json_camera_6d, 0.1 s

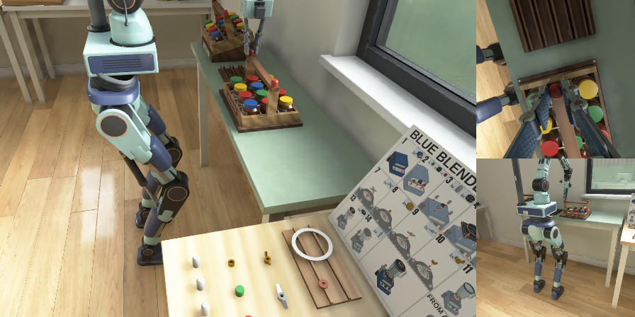R 48 -399 1226, -8 71 70, 97 -12 23, 21. Base. Camera 1395, 4 -80 -60
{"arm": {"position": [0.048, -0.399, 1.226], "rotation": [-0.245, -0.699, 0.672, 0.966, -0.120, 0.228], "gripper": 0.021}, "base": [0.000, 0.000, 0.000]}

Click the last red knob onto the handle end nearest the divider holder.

{"arm": {"position": [0.048, -0.398, 1.227], "rotation": [-0.246, -0.699, 0.672, 0.966, -0.120, 0.228], "gripper": 0.009}, "base": [0.000, 0.000, 0.000]}
